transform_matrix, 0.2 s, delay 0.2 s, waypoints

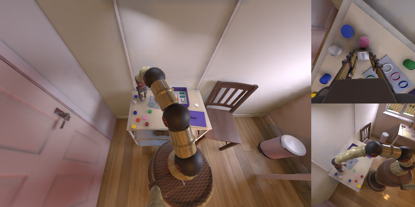R 744 21 41, 0 -1 -100, 25 -97 1, 40. Base. Camera 48 164 950, 52 -22 -83, -38 -92 0
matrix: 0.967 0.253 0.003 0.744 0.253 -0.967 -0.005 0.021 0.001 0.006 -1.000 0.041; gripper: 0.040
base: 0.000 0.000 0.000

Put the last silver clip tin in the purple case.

matrix: 0.967 0.253 -0.002 0.723 0.253 -0.967 0.000 -0.003 -0.002 -0.001 -1.000 0.081; gripper: 0.037
